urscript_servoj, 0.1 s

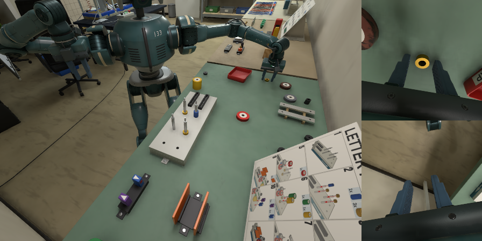R joints 131 69 -93 127 -55 108 -116, 288 -265 242, 0 1 -100, 1 100 1, 33. L joints 101 109 -104 90 -104 93 -58, 211 672 17, -17 14 -98, -64 -77 0, 40. Torso joints 286. Base. Camera 942 -17 542, -70 14 -70, 23 97 -5
servoj([2.2851, 1.2047, -1.6235, 2.2209, -0.9668, 1.8804, -2.0248]) # right
rq_move(178) # right
servoj([1.7568, 1.9057, -1.8131, 1.5679, -1.8147, 1.6181, -1.0190]) # left
rq_move(161) # left
set_torso([0.286])
set_base([0.000, 0.000, 0.0000])

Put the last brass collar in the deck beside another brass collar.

servoj([1.7587, 1.9116, -1.8123, 1.5716, -1.8138, 1.6131, -1.0114]) # left
rq_move(254) # left
set_base([0.000, 0.000, 0.0004])
